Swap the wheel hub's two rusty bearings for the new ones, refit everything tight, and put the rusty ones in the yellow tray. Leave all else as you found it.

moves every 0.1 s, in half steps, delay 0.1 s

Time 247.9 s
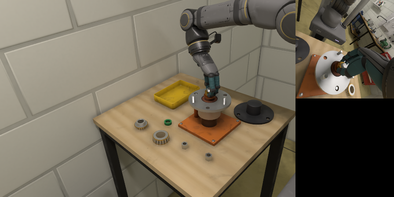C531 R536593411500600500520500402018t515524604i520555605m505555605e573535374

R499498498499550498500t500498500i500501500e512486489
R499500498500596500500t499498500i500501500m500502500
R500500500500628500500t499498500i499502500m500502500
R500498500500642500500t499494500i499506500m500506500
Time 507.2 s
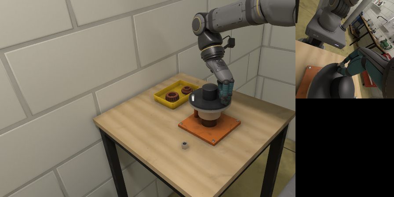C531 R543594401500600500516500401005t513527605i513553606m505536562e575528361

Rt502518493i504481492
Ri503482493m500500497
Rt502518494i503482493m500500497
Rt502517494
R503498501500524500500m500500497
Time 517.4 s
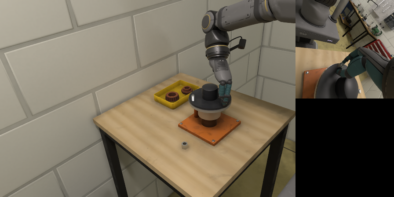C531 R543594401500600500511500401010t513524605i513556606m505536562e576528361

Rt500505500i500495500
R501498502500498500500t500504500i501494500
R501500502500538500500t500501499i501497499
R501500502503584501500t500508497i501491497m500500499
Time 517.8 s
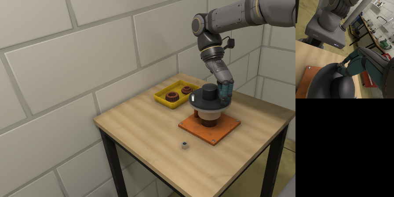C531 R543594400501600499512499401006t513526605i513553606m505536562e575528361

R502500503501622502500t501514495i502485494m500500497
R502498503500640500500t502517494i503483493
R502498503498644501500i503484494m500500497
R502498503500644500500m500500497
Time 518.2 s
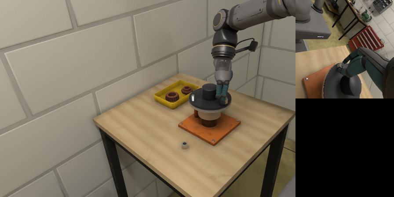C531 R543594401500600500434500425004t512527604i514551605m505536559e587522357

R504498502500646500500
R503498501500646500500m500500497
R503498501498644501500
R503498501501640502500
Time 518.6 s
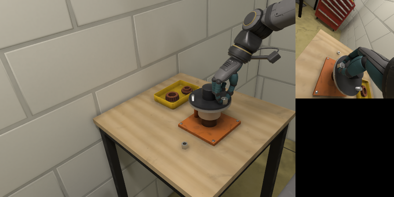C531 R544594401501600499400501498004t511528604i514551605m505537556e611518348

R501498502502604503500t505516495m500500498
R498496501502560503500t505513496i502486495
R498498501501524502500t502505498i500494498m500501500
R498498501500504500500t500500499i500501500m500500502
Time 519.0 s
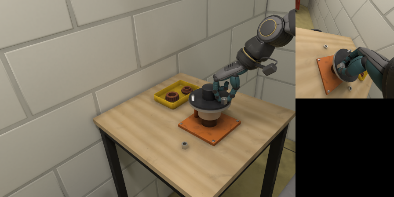C531 R544594401499600500406499534005t511527604i514552605m505537554e620519342

R498498501499464498500t500499500m500500502
R498500501499418498500t500499500i500502500
R498500504499378498500t500498500i500502500
R498500504500362500500t500498500i500503500
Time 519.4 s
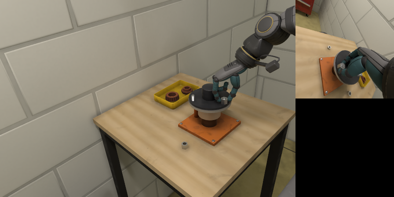C531 R544594401501600499400501500008t511525604i514555605m505536556e615518347

R495498503501356502500t500497500
R496498501501354504500t500499500
R497498499499354503500t501499500m500500501
R499500498498354501500t501499500m500500503
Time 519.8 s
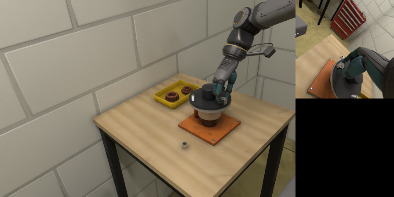C531 R543594401500600501433501426011t510523604i514556605m505536556e589521355

R501502497497354499500t502498501i499501500m500500505
R501502497497358499500t502500501i499499500m500500505
R502500499497392499500t501504501i499496500
hold
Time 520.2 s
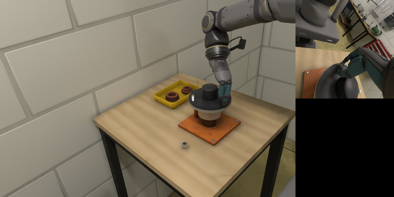C531 R543594400500600500506500400011t512523605i513556605m505536562e576528361

R501498502500476500500t500506500i500495500
R501500502500498500500t500506500i500499500
R501500502500536500500t501504499i501495499
R501500502500584500500t501510496i502488496m500500498
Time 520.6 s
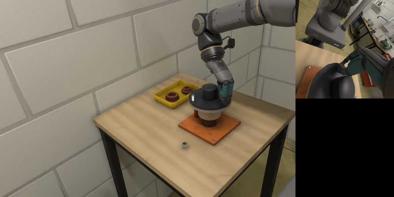C531 R543594400500600500512500401005t512527605i513554606m505536562e575528361

R501500502500622500500t502516493i503482493m500500497
R502500503500640500500
R502498503500644500500t502517494m500500497
R502498503500646500500m500500497
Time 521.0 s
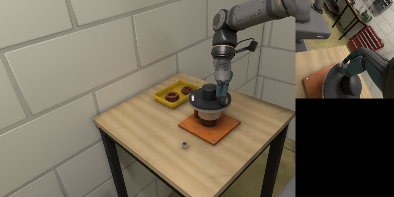C531 R544594401501600500434501425004t512528604i513552605m505536558e587522357

R503498501498646501500
R503498501498646501500m500500497
R503500501498644501500
R501498502500640500500
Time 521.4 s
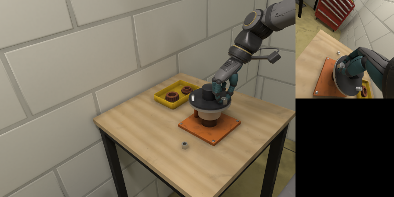C531 R544595401501600499400501499004t511528604i513552605m506537555e611518348

R501498502501604502500t504517494m500500498
R498498501504560502500t504514495i502486495
Rt502506498i501494498m500501500
R498498501500504500500t499500500i500501500m500500501
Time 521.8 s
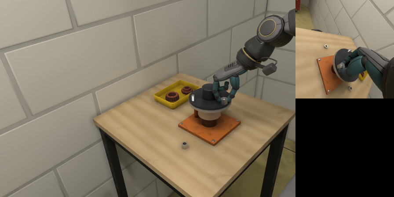C531 R544594401499600500406499534005t511527604i513552605m506537554e620519342

R498498501499464498500t500499500
R497500502499418498500t500499500i500502500
R498500504500380500500t500498500i500502500
R498498504501362502500t500497500i500503500
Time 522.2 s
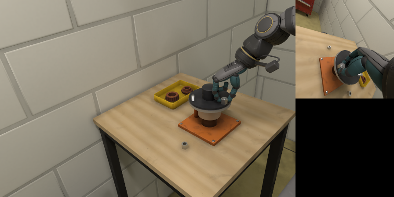C531 R544595401501600499400501490008t511525604i513555605m506536555e615518347

R497496502501356502500i500502500
R496498501501354502500t500498500i500501500m500500501
R497500499498352501500t501498500m500500504
R499502498497354502500t502498500m500500505
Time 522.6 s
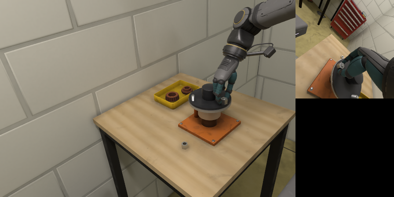C531 R543594401501600501441501419011t511522604i513557605m506536557e589521355

R502502499497354499500i500501500m500500505
R502500499497358499500t502502500i500500501m500500505
R500500500497392499500t501505500i500496500
Ri500494500
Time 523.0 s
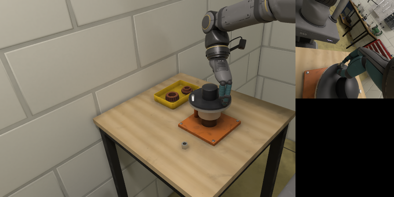C531 R543594401501600500511500401009t513524604i513556606m506536562e576528361

R500500500500478500500t500504500i500494500
Rt500504500i500499500
Ri500500499
R501500502500500500500t500504499i501493498m500500499
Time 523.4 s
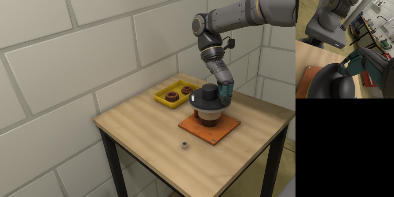C531 R543594400501600500516500401006t513527605i513555606m506536563e575528361

Rt501509497i502486496m500500498
Rt501515494i503480493m500500497
Rt502516494m500500497
Rm500500497
R501498502500514500500m500500497
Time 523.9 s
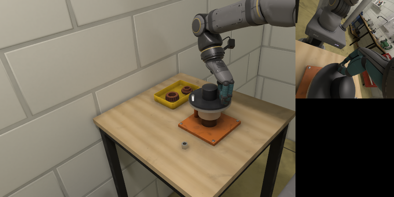C531 R543594400501600500516500401004t513528604i513552605m506536560e575528361

R501498502500550500500
R502500503500586500500m500500497
R502498503500612500500
R502498503500620500500
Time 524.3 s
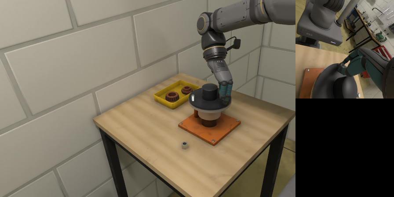C531 R543594400501600500486500401004t513528604i513552605m506536557e580526360

R502498503500622500500m500500498
R501500502498606501500
R501498502498572501500
Rm500501498
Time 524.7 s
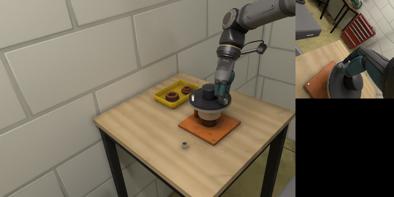C531 R544594401500600499425500434004t513528604i513552605m506536554e592520355

hold
hold
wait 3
R500498500
hold
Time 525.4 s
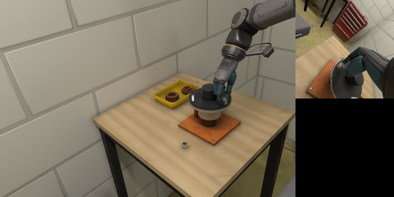C531 R544594401500600499422500437005t513527604i513552605m506537553e593520354

hold
R500498500500526500500
R500498500500552500500
R503498501500572500500
R503498501500578500500
R503498501500578500500
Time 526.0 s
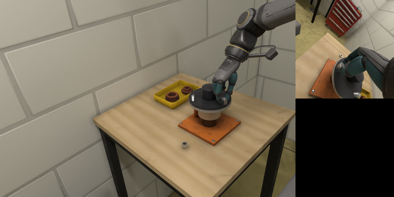C531 R544594401500600499406500466005t512527604i513552605m506537553e604518351

R500498500501576502500
R500498500501554502500
R500498500500530500500
Rt504517494i503484494
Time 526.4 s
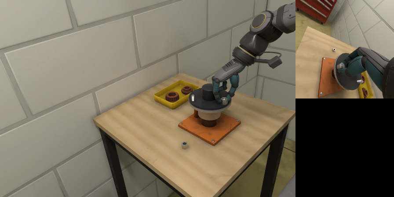C531 R544594401499600500400499500005t511527604i513552605m506537553e615518347

hold
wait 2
Rt502509498i501492498
R500498500500496500500t499500500i499500500
R500498500500464500500t500499500i500501500
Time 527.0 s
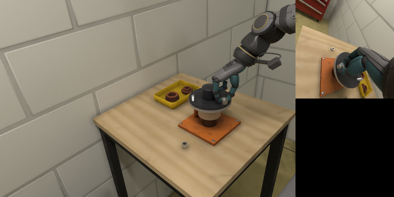C531 R544594401500600499400500501006t512526604i513552605m506537553e615518347

R498498501500428500500t500499500i500501500
R497498502500396500500t501498500i501502500
R497500502501384502500t500497500i500503500
R497500502501378502500t500496500
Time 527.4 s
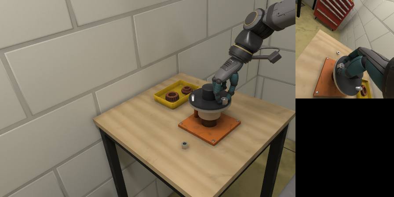C531 R544594401501600500411501454010t512524605i514555606m506537553e600518352

R498500501498378501500e378536541
R499500498498378501500m500499502
R499500498497378499500t501499500i500501500m500500505
R501500497500378500500m499500506
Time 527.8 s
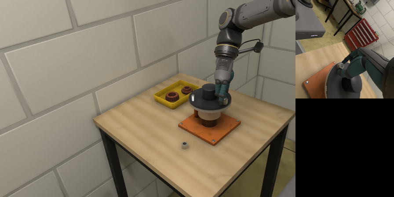C531 R543594400500600500462500407013t512521604i513557605m506537554e582524358

R500500500499384498500t501504500i499497500m499500508
R500500500500418500500t501505500i500495500
R500500500497456499500
Rt500505500i500494500
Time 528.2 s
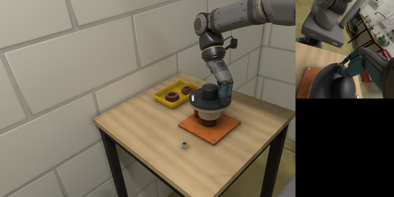C531 R543594400501600500515500401008t513525605i513553606m505537562e575528361

R501498502500496500500t500501500i500498500
R501498502t501506498i501493498m500500499
Rt501510497i502490496m500500497
hold
